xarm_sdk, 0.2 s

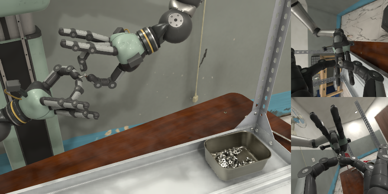R 410 81 985, 27 86 43, 94 -14 -32, 4, tips 0 -13 129, 23 96 135, 0 9 130, -23 96 135. L 412 89 991, -25 -89 -39, 1 40 -92, 15, tips 0 17 129, 23 -102 129, 0 -16 130, -23 -99 132. Camera 990 -105 1313, -72 44 -54, 53 85 0
right.set_servo_cartesian([409.6, 80.9, 984.9, -36.4, -57.8, -66.4])
right.set_gripper_position(26)
right.move_thumb(0.0, -12.5, 128.7)
right.move_index(23.0, 96.0, 135.0)
right.move_middle(0.0, 9.0, 130.1)
right.move_ring(-23.0, 96.4, 134.6)
left.set_servo_cartesian([412.2, 89.0, 990.8, -113.2, -4.9, 166.6])
left.set_gripper_position(99)
left.move_thumb(0.0, 16.8, 128.5)
left.move_index(23.0, -102.3, 129.1)
left.move_middle(0.0, -15.5, 130.1)
left.move_ring(-23.0, -99.2, 132.2)

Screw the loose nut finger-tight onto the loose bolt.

right.set_servo_cartesian([409.7, 80.9, 984.9, -36.3, -57.8, -66.5])
right.set_gripper_position(0)
right.move_thumb(0.0, -11.5, 127.9)
right.move_index(23.0, 96.2, 135.0)
right.move_middle(0.0, 6.6, 129.5)
right.move_ring(-23.0, 96.3, 134.9)
left.set_servo_cartesian([412.0, 89.3, 991.0, -116.8, -29.7, 178.9])
left.set_gripper_position(100)
left.move_thumb(0.0, 17.3, 128.6)
left.move_index(23.0, -101.5, 129.7)
left.move_middle(0.0, -15.2, 130.1)
left.move_ring(-23.0, -102.0, 129.4)
